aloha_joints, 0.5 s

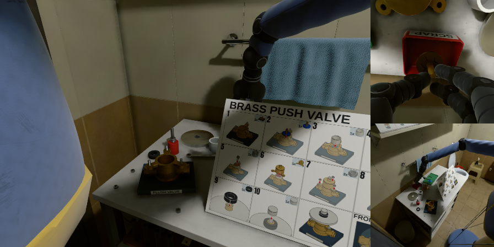R joints 78 32 -100 80 -51 -17 41, 955 -157 898, 36 14 -92, -5 99 12, 1, tips 0 -13 176, 15 13 178, -15 7 177. Torso joints 878. Camera 69 -281 1276, 84 36 -42, 37 -93 -4
[1.356, 0.564, -1.749, 1.392, -0.885, -0.296, 0.716, 0.00, 0.000, -0.013, 0.176, 0.015, 0.013, 0.178, -0.015, 0.007, 0.177, 0.878]

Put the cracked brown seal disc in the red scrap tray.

[1.332, 0.546, -1.752, 1.364, -0.861, -0.302, 0.700, 0.00, 0.000, -0.010, 0.175, 0.015, 0.008, 0.176, -0.015, 0.008, 0.177, 0.878]
